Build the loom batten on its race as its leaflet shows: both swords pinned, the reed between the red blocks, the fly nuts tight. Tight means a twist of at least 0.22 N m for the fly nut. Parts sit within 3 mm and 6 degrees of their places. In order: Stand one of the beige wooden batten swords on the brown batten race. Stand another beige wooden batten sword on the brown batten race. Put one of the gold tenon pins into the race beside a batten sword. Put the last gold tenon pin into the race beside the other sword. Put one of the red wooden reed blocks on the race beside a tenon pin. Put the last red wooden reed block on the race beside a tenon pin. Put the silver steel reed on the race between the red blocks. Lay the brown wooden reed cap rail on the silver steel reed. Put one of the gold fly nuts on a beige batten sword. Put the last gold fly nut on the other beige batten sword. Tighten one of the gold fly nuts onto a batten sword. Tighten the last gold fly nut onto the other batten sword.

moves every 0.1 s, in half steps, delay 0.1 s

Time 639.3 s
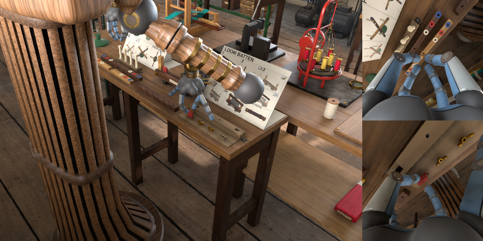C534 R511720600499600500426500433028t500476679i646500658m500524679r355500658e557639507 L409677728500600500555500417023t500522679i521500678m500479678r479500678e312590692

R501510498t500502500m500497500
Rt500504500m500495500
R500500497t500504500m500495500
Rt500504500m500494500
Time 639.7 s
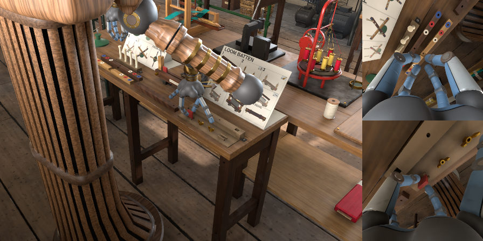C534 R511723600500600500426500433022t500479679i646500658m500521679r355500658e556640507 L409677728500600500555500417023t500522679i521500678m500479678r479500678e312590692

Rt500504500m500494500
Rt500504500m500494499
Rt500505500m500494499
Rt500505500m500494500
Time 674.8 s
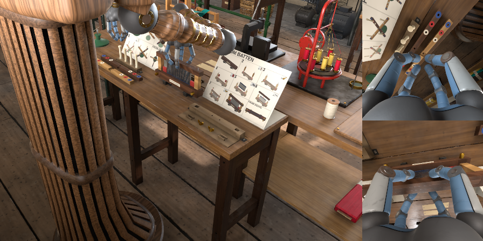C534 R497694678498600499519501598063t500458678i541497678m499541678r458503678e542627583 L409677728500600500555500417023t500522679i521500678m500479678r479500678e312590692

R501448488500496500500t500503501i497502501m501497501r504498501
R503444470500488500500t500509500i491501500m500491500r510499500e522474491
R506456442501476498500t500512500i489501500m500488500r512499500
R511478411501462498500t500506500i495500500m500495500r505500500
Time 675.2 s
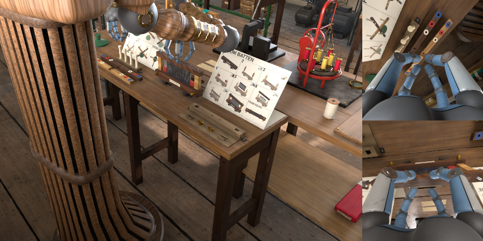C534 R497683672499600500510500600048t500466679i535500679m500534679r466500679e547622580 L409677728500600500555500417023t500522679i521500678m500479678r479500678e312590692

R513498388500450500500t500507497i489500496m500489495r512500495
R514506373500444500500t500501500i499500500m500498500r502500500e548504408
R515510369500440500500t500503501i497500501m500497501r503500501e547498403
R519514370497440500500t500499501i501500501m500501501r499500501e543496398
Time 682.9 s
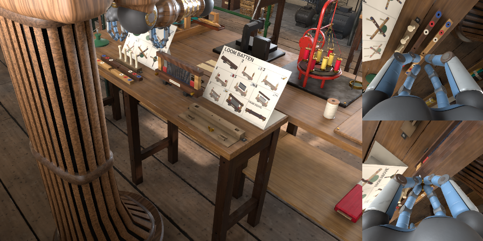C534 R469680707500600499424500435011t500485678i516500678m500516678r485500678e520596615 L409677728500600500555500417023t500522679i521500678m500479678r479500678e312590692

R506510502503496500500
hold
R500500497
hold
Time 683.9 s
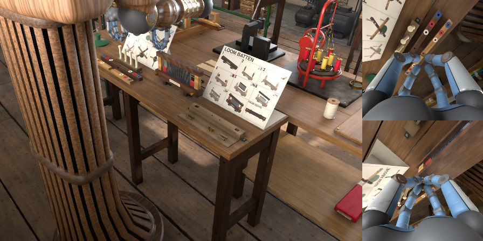C534 R470682708500600500426500433011t500485678i516500678m500516678r485500678e519598615 L409677728500600500555500417023t500522679i521500678m500479678r479500678e312590692

hold
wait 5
R501500498
R501504498
R500508497
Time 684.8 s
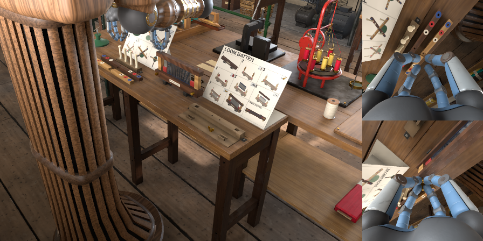C534 R471683708500600500426500433011t500485678i516500678m500516678r485500678e519598615 L409677728500600500555500417023t500522679i521500678m500479678r479500678e312590692

R500510497
R501510496
R501508496
R501508496
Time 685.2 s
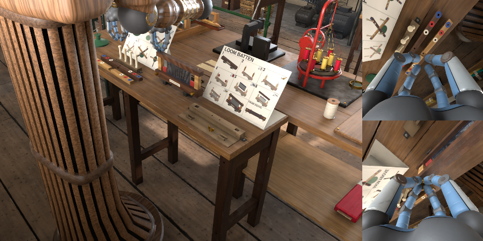C534 R471686708500600500426500433011t500485678i516500678m500516678r485500678e518600615 L409677728500600500555500417023t500522679i521500678m500479678r479500678e312590692

hold
R500502497
hold
hold
R501498496500524500500e491498506
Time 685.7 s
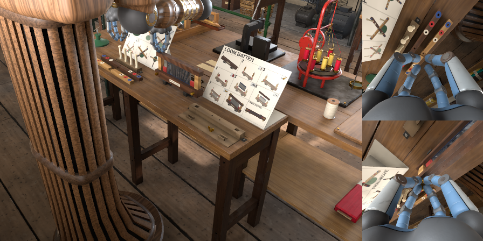C534 R471686708500600500426500433011t500485678i516500678m500516678r485500678e518600615 L409677728500600500555500417023t500522679i521500678m500479678r479500678e312590692

R501500496500550500500t500502499i496500498r503500498
R501500496500572500500t500501499i499500499m500499499r501500499
R501500496500586500500t500499500i501500500m499500500r499500500e489510504
R501500496500594500500t500499500m499501500r499499500
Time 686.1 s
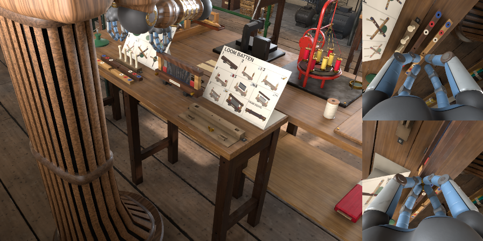C534 R470687708500600500405500469012t500484678i516500678m501516678r484501677e518601615 L409677728500600500555500417023t500522679i521500678m500479678r479500678e312590692

R500500497500596500500t500498500i502501500m499502500r498499500e489506504
R500500497500596500500t500497500i503501500m499503500r497500500
R500498497500594500500
R501498496500594500500m498502500e489508504
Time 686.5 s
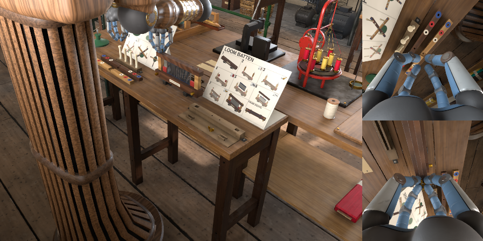C534 R470687708500600500408500539018t500481678i519500678m501519678r482500677e518603615 L409677728500600500555500417023t500522679i521500678m500479678r479500678e312590692

R501498496500596500500
R500496497500596500500e490508503
R500496497500596500500m498500500
R500494497500588500500m498500500e490506503
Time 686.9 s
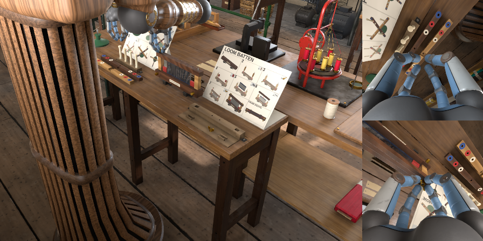C534 R471687708500600500457500590021t500480678i520501678m501520678r481501678e517605615 L409677728500600500555500417023t500522679i521500678m500479678r479500678e312590692

R501494496500576500500t500501499m498499499
R501494496500554500500m498499499
R501496496500526500500
Rm498498499
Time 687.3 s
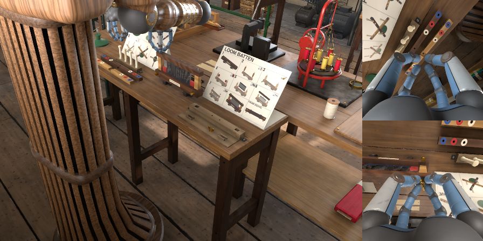C534 R470686708500600499502501600021t500480678i520501678m500521678r481501678e517606614 L409677728500600500555500417023t500522679i521500678m500479678r479500678e312590692

hold
Rt500501500
R501484496m499497499
R501458496
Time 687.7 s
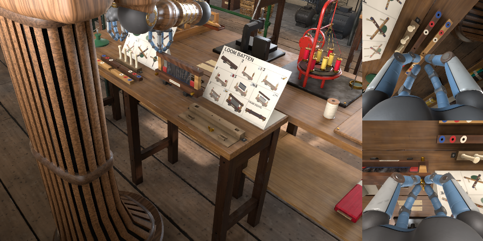C534 R470685708500600499505501600021t500480678i520501678m500521678r481501678e517605614 L409677728500600500555500417023t500522679i521500678m500479678r479500678e312590692

R503444485t500494500i507500501m499505500r493500501e513470499
R511446466t500492501m500507501r492500501
R520466435
R532492407i503499500m501504501
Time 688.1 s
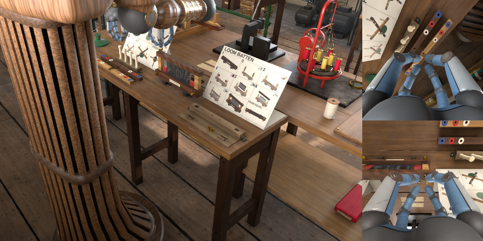C534 R473675701500600500505500600032t500473679i526501679m499526678r474501678e526601610 L409677728500600500555500417023t500522679i521500678m500479678r479500678e312590692

R539512382e585522426
R542518372499500502500e585524416
R542520369e578526411
R540520368e572526406
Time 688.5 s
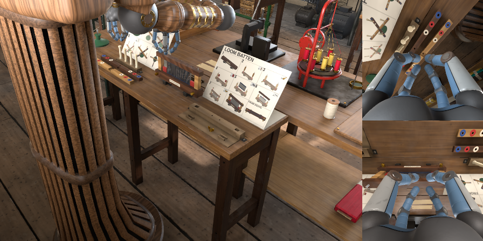C534 R480677679500600501505499600035t500473679i527500678m500527679r473501679e541604596 L409677728500600500555500417023t500522679i521500678m500479678r479500678e312590692

R540518368e565526401
R542520369e560522398
R546522370e554520393
R551524371497500500500r499499500e550516385
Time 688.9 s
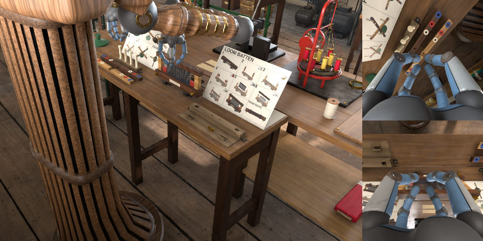C534 R489682651500600501505499600035t500473679i527500679m500527679r473501679e556610574 L409677728500600500555500417023t500522679i521500678m500479678r479500678e312590691

R555526374e543512380
R557530378e537512376
R561534381e531508371
R565536384e522504365
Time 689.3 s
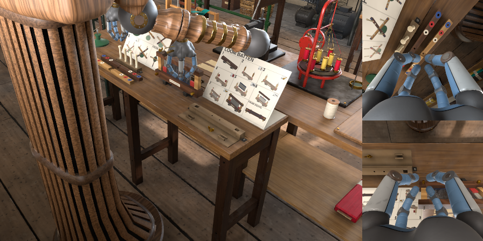C534 R503689622500600501505499600035t500473679i527500679m500527679r472500679e568613539 L409677728500600500555500417023t500522679i521500678m500479678r479500678e312590691

R569536387e515496362
R572538389e506488363
R572538389e498484362
R572536389e489480363
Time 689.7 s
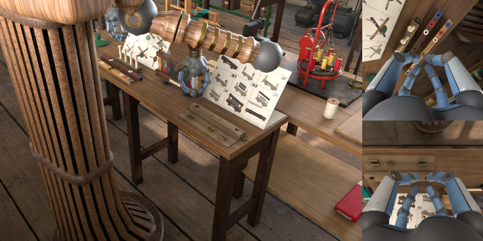C534 R519697598500600501505499600035t500473679i527500679m500527679r472500679e570611507 L409677728500600500555500417023t500522679i521500678m500479678r479500678e312590691

R570542392e481482371
R565554399e474486384
R553566418e473498415
R536578447e478518456
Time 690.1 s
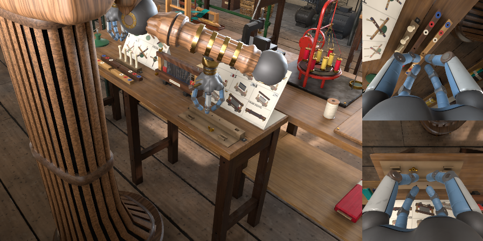C534 R533709577499600501505499600035t500473679i527500679m500527679r472500679e564608481 L409677728500600500555500417023t500522679i521500678m500479678r479500678e312590692

R519574474e485530487
R508554489e493526500
R503530492
R501514496
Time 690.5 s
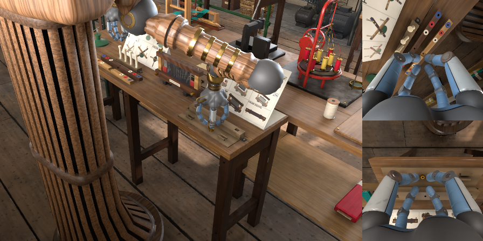C534 R536721573499600500505500600035t500473679i527500679m500527679r472500679e562613479 L409677728500600500555500417023t500522679i521500678m500479678r479500678e313590692

R500506497
hold
hold
hold
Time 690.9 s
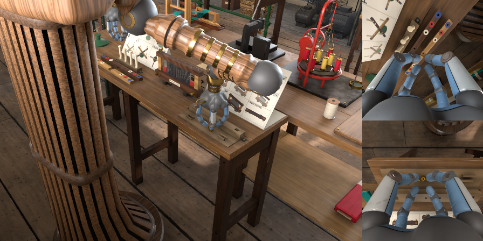C534 R536722573500600500505500600035t500473679i527500679m500527679r472500679e561614479 L409677728500600500555500417023t500522679i521500678m500479678r479500678e312590692

hold
hold
R497500500
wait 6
R497516498
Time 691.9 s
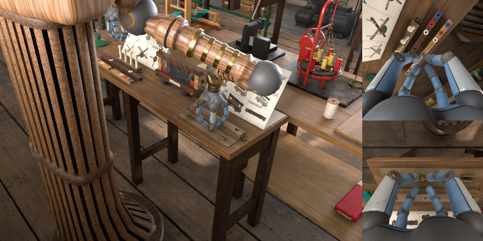C534 R536722573500600500505500600035t500473679i527500679m500527679r472500679e562614479 L409677728500600500555500417023t500522679i521500678m500479678r479500678e312590692

R497532498
R498532499
R498524499
R498516499
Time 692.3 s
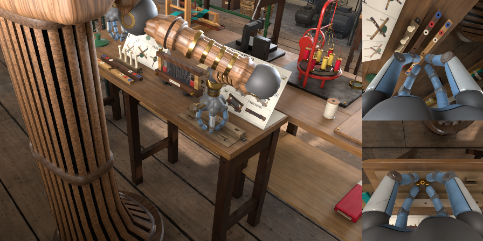C534 R535728573500600500505500600035t500473679i527500679m500527679r472500679e561617480 L409677728500600500555500417023t500522679i521500678m500479678r479500678e312590692

R500508497t500503500i498500500m500498500r502500500
Rt500508500i492500500m500492500r508501500
Rt500511500i489500500m500489500r511500500
Rt500505500i495500500m500495500r506500500
